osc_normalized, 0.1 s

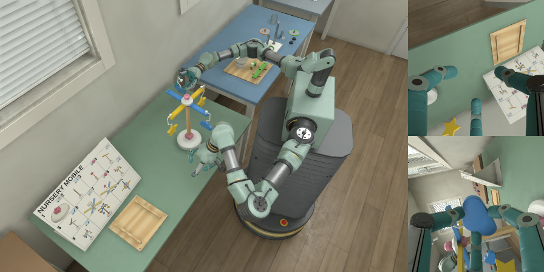R 671 -75 258, 37 91 -17, -65 12 -75, 37, tips 0 -26 146, 24 14 146, -22 13 146. L 431 397 280, 38 18 -91, 2 98 21, 63, tips 0 40 147, 34 -20 147, -34 -19 147. Base. Camera 229 988 1298, 17 -59 -79, -96 -28 0

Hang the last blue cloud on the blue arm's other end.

[0.005, 0.075, -0.006, 0.077, 0.080, -0.001, 0.69, 0.000, 0.000, 0.000, 0.000, 0.000, 0.000, 0.000, 0.000, 0.000, 0.000, 0.000, 0.000, 0.000, 0.000, 0.000, 0.11, 0.000, 0.000, 0.000, 0.000, 0.000, 0.000, 0.000, 0.000, 0.000, 0.000, 0.000, 0.000]
